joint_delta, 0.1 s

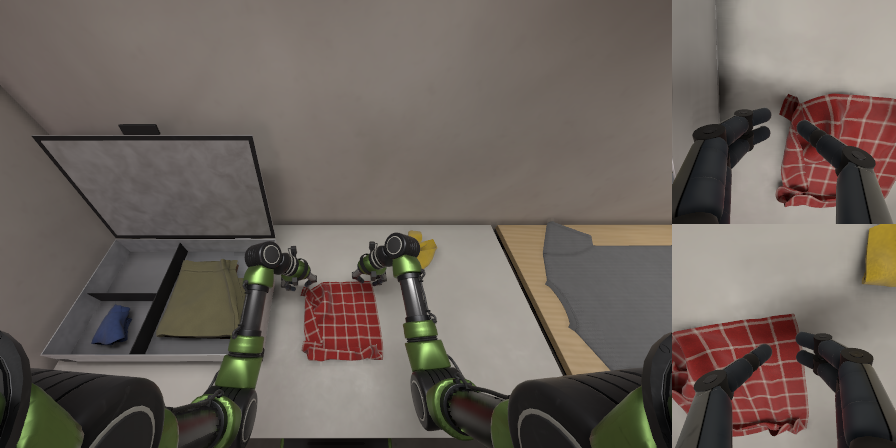R joints -5 4 98 40 -95 100, 496 -112 68, 4 0 -100, 1 -100 0, 26, tips 0 -22 145, 12 21 147, -12 21 146. L joints -4 -1 106 39 -93 103, 475 123 77, 7 0 -100, 8 -100 1, 28, tips 0 23 145, 12 -22 146, -12 -22 147. Torso joints 683. Base. Head 0 52. Camera 108 0 882, 62 0 -79, 0 -100 0

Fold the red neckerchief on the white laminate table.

R500526444500517493499t500500500i500500500m500500500 L529529437510473455501t500500500i500500500m500499500 B500500500
